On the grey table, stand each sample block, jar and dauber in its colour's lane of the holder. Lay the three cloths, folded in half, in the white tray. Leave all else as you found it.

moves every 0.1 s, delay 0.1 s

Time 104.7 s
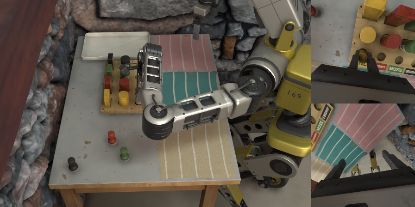C548 R544705532500600500555500584110e605633566 L480740476474597500498500600023e498688404

L500504500
L500505500
L500505500
L500504500
L500503500
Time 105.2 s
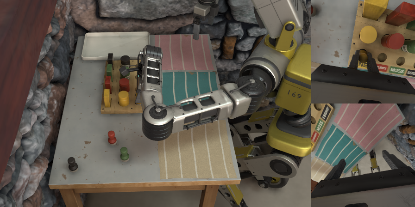C548 R544705532500600500555500584110e605633566 L480742476474597500498500600023e498689404

L500503500
L500504500
hold
hold
L500502500500500500510
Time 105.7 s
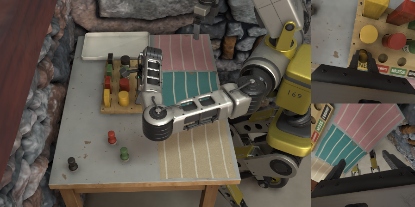C548 R544705532500600500555500584110e605633566 L480743476474597500498500600023e498690404

L500501500
L500500500
L500498500
L500495500
L500491500
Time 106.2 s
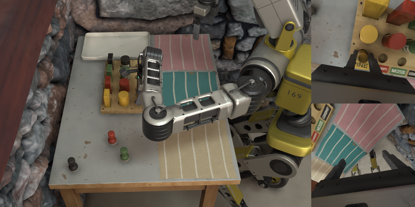C548 R544705532500600500555500584110e605633566 L480742476474597500498500600033e498689404

L500482500
L500474499
L497469494e503486495
L493469487500500499503
L488480475
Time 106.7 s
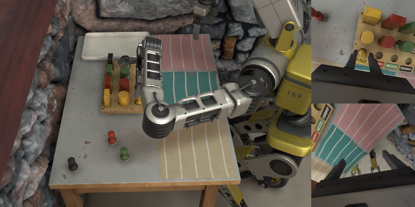C548 R544705532500600500555500584110e605633566 L478728473474597500498500600036e499684402

L482493465
L480500461
L480501461500500501504
L480500460
L480500460
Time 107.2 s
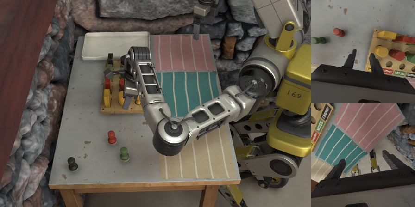C548 R544705532500600500555500584110e606633566 L468727452474597500499499600040e509687386

L480500461
L480500462499500500503
L483502466
L487503473
L492504484500499500500
